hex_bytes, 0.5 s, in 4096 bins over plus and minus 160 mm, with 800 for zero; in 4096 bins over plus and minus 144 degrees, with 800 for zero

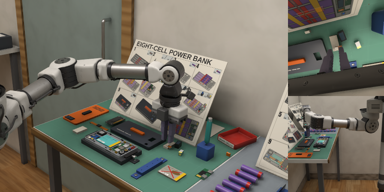R 96 577 1055, 0 100 0, 74 0 -67, 16. Base. Camera 1466, 1 38 92, 100 -3 0

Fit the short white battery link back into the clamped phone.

80D8118BD7FE7FE814DB3800800800
